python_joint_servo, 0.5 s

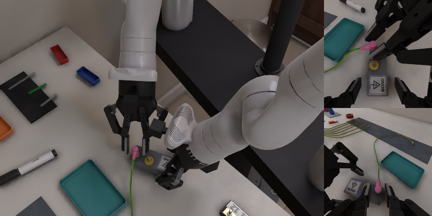R joints 13 38 -45 122 -48 -24 65, 434 85 69, 41 55 -73, 80 -60 0, 30. L joints 158 -26 140 142 26 -7 15, 392 145 31, 30 -40 -87, -80 -60 0, 71. Camera 575 444 720, -29 -50 -81, -85 53 -2
right.servo_j([0.220, 0.663, -0.790, 2.133, -0.831, -0.413, 1.132])
right.gripper.move(0.030)
left.servo_j([2.764, -0.456, 2.445, 2.484, 0.454, -0.121, 0.260])
left.gripper.move(0.071)

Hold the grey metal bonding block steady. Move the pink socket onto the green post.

right.servo_j([0.193, 0.468, -0.758, 2.162, -0.967, -0.250, 1.196])
right.gripper.move(0.068)
left.servo_j([2.394, -0.392, 2.029, 2.469, 0.461, 0.070, 0.219])
